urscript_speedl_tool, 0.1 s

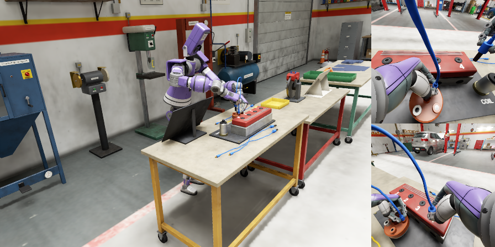R 327 564 1828, 24 83 51, 91 0 -42, 7, tips 14 31 124, 15 61 125, 7 45 63, -10 38 59. L 378 667 1955, -45 80 -40, -81 -18 55, 2, tips 12 -34 124, 18 -58 125, 7 -44 65, -10 -38 59. Base. Camera 791, -2 35 93, 100 7 0

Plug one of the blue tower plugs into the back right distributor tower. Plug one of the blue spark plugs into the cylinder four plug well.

speedl(in_tool([0.000, 0.000, 0.000, 0.00, 0.00, 0.00]), a=5) # right
rq_move(255) # right
set_thumb([0.000, 0.000, 0.000]) # right
set_index([0.000, 0.000, 0.000]) # right
set_middle([0.000, 0.000, 0.000]) # right
set_ring([0.000, 0.000, 0.000]) # right
speedl(in_tool([0.000, 0.000, 0.000, 0.00, 0.00, 0.00]), a=5) # left
rq_move(239) # left
set_thumb([0.000, 0.023, 0.001]) # left
set_index([-0.003, -0.023, 0.003]) # left
set_middle([0.000, 0.000, 0.000]) # left
set_ring([0.000, 0.000, 0.000]) # left
set_base([0.000, 0.000, 0.00])
